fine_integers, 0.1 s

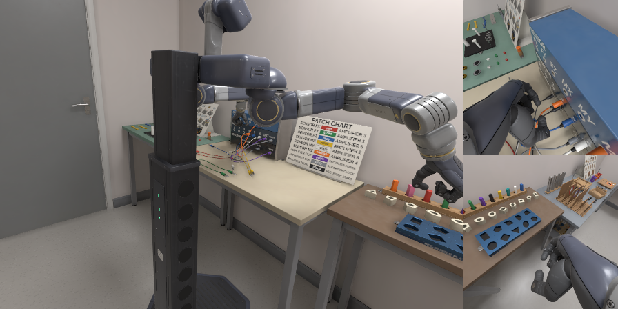R 243 -639 248, 30 32 -90, 42 -89 -18, 10, tips 17 29 106, 18 65 108, 6 43 74, -10 40 66, -21 39 59. L 630 418 179, 39 -25 -89, -7 -97 24, 11, tips 16 -29 106, 18 -66 108, 7 -43 70, -10 -41 62, -22 -40 55. Base. Camera -504 -718 496, 64 70 -30, 75 -66 6
24265,-63868,24787,-27765,-5629,-5339,1044,1711,2880,10608,1767,6541,10785,646,4308,7440,-962,4038,6582,-2102,3938,5938,62981,41763,17880,28266,-227,5881,1053,1615,-2878,10599,1767,-6610,10760,666,-4251,7049,-1009,-4075,6191,-2186,-3977,5508,0,0,0

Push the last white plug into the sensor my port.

24305,-63840,24775,-27764,-5627,-5323,1037,1720,2884,10609,1787,6542,10802,645,4313,7454,-964,4051,6520,-2164,3936,5945,60015,40168,20353,27958,-3476,5357,1091,1658,-2891,10606,1767,-6510,10760,666,-4379,7344,-1009,-4075,6391,-2070,-3899,5826,13,7,-5
